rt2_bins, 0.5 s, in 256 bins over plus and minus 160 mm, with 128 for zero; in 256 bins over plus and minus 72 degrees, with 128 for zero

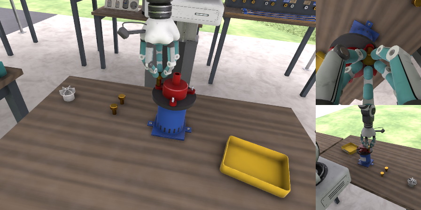R 526 31 203, 3 8 -100, -92 39 0, 23, tips 0 -19 146, 19 -5 146, 10 17 148, -12 16 147, -19 -5 146. Base. Camera 1047 107 475, -79 -11 -60, -19 98 7

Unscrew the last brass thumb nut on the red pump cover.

0 128 128 131 126 135 36 203 128 125 128 131 126 129 131 131 128 126 131 128 125 127 128 128 128 128
